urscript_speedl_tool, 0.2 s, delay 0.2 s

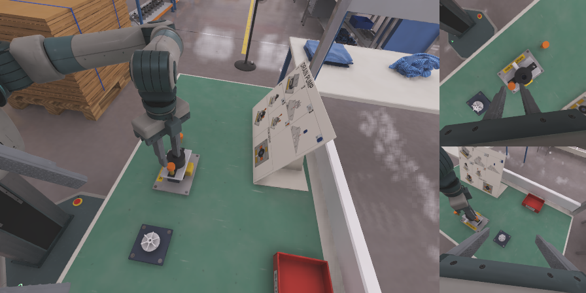R -175 272 89, 57 80 17, 28 0 -96, 128. L -106 452 348, 0 100 1, 62 -1 78, 38. Base. Camera 590, 6 75 66, 100 -8 0

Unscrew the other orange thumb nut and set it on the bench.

speedl(in_tool([0.000, 0.000, 0.000, 0.00, 0.00, 0.00]), a=5) # right
rq_move(0) # right
speedl(in_tool([0.002, 0.002, 0.041, 0.00, 0.03, 0.09]), a=5) # left
rq_move(180) # left
set_base([0.000, 0.000, 0.00])
